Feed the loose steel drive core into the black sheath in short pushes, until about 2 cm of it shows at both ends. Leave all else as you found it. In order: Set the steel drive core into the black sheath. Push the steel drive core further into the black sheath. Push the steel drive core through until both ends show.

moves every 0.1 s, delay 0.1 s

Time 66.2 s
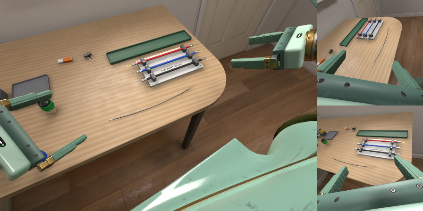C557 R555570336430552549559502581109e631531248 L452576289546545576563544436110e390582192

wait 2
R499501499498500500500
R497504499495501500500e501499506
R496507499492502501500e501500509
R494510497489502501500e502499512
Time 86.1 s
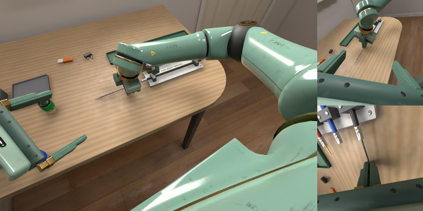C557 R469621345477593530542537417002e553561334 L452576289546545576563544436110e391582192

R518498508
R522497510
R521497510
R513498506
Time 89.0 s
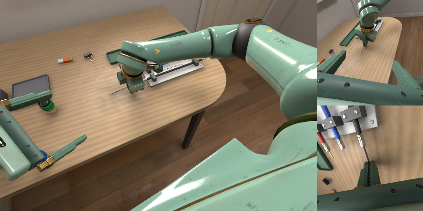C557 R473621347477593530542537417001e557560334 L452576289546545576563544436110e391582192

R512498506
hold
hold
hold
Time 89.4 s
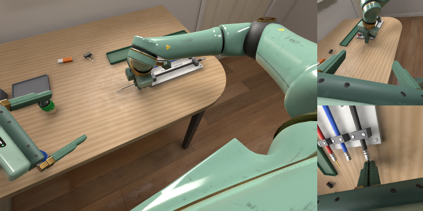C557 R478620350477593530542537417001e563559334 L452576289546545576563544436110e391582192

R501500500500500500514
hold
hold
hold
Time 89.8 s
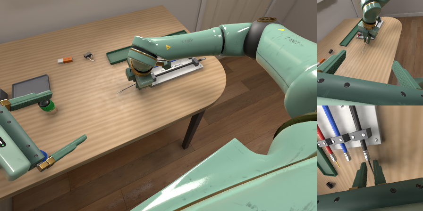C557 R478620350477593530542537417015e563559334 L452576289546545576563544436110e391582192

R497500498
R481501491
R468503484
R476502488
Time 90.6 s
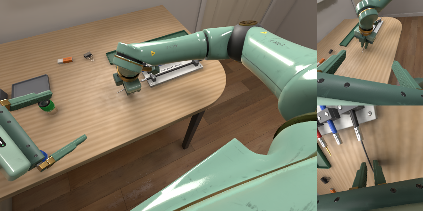C557 R469621345477593530542537417015e553561334 L452576289546545576563544436110e390582192

hold
hold
hold
R502499500
R510499504
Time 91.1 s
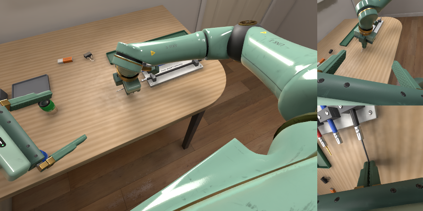C557 R469621345477593530542537417002e553561334 L452576289546545576563544436110e391582192

R518498508
R522497510
R521497509
R513499506
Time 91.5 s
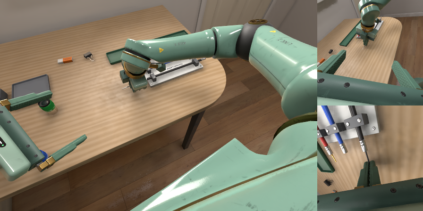C557 R475620348477593530542537417001e560560334 L452576289546545576563544436110e390582192

hold
hold
hold
R500500500500500500514
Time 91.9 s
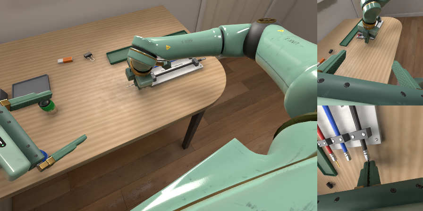C557 R478620350477593530542537417002e563559334 L452576289546545576563544436110e391582192

hold
hold
R500499499
R497499498e498497501
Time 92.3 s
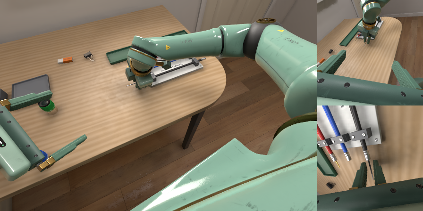C557 R478620350477593530542537417016e563559334 L452576289546545576563544436110e391582192

R483501491e484500502
R470502485e471504502
R477501489e478503501
R492499496
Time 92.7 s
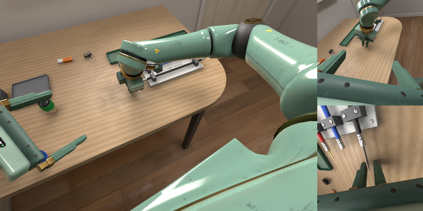C557 R470621345477593530542537417016e554560334 L452576288546545576563544436110e391582192

hold
hold
hold
L500500500
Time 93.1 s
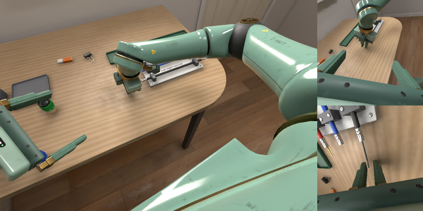C557 R469621345477593530542537417016e554560334 L452576289546545576563544436110e391582192

R500500499500500501484
hold
hold
hold
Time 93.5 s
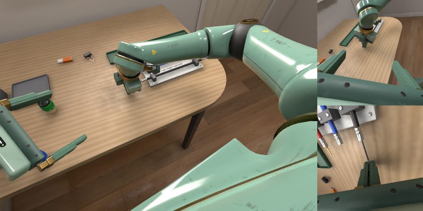C557 R469621345476592530541537417001e554560334 L452576289546545576563544436110e391582192

R505499502
R514498506
R520498509
R521498510
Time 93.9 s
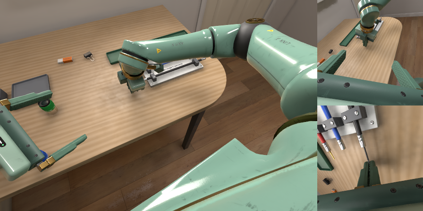C557 R474620347476592530541537417001e559559334 L452576289546545576563544436110e391582192

R516498508
R507499503
hold
hold
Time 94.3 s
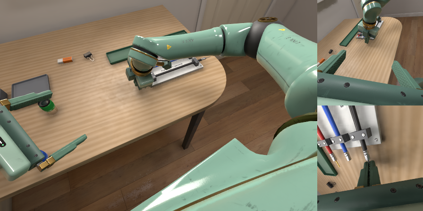C557 R478620349476593530542537417001e563559334 L452576289546545576563544436110e391582192

hold
R500500500500500500528
hold
hold
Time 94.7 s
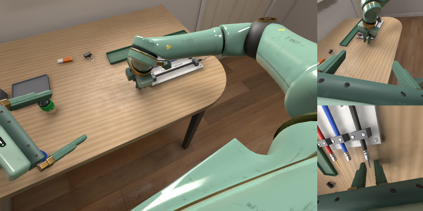C557 R478620350476593530541537417029e563559334 L452576289546545576563544436110e391582192

hold
R502491497
R506478493
R508465490
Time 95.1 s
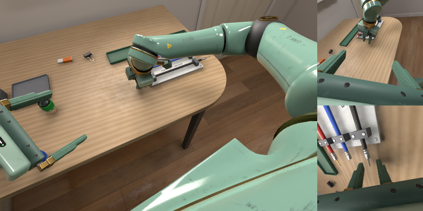C557 R479617349476593530542537417029e563558334 L452576289546545576563544436110e391582192

R508456488
R508451489
R507450490e505471504
R506456492
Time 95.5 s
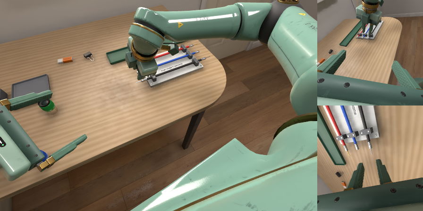C557 R482598344476592530541538417029e567550336 L452576289546545576563544436110e391582192

R504465493
R503478496
R501490499
hold
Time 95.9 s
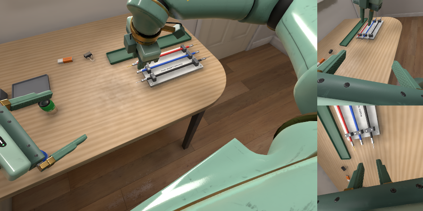C557 R484586342476592530542537417029e569541337 L452576289546545576563544436110e391582192

hold
R501500499
hold
hold
hold
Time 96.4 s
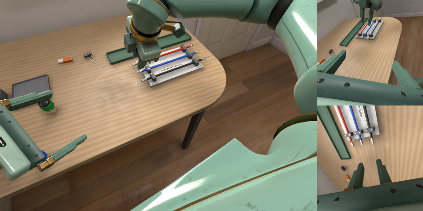C557 R484586342476593530542537417029e569541337 L452576289546545576563544436110e391582192

hold
hold
hold
hold
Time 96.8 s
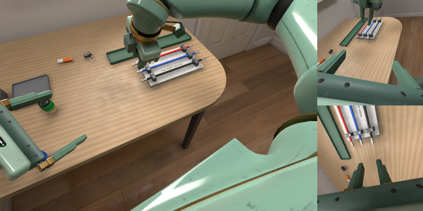C557 R484586342476593530542537417029e569541337 L452576289546545576563544436110e391582192

hold
hold
hold
hold
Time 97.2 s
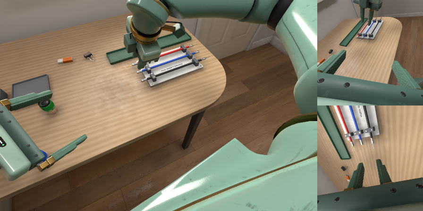C557 R484586342476593530542537417029e569541337 L452576289546545576563544436110e391582192

done
